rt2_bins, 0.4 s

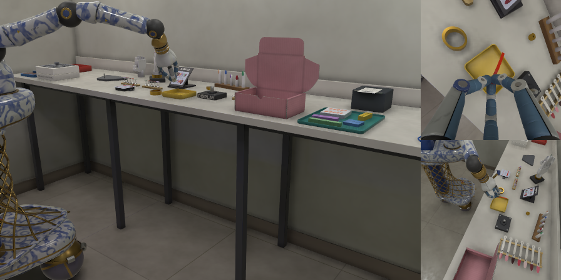R 381 -625 886, 53 -7 -84, 0 -100 9, 0, tips 0 -7 146, 7 4 146, -6 4 146. Base. Camera -1263 -1202 1153, 92 23 -30, 24 -97 -1

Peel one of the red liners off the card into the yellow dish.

0 128 127 102 130 128 109 255 128 128 128 128 128 128 128 128 128 128 128 128
